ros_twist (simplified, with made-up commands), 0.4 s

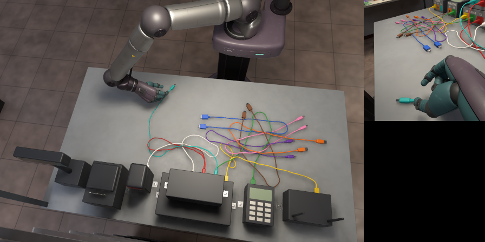R 276 -305 857, -52 48 -70, 64 77 5, 14, tips 15 27 125, 15 67 125, 6 43 74, -10 40 66, -22 39 60. Base. Camera 878 -40 1950, -38 -13 -91, -17 98 -7

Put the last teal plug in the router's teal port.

twist: {linear: {x: -0.008, y: 0.000, z: -0.004}, angular: {x: 0.00, y: 0.00, z: 0.05}}
gripper: {position: 0.014}
thumb: {thumb_x: 0.000, thumb_y: 0.000, thumb_z: 0.000}
index: {index_x: 0.000, index_y: 0.000, index_z: 0.000}
middle: {middle_x: 0.000, middle_y: 0.000, middle_z: 0.000}
ring: {ring_x: 0.000, ring_y: 0.000, ring_z: 0.000}
little: {little_x: 0.000, little_y: 0.000, little_z: 0.000}
cmd_vel: {linear: {x: 0.000, y: 0.000}, angular: {z: 0.000}}
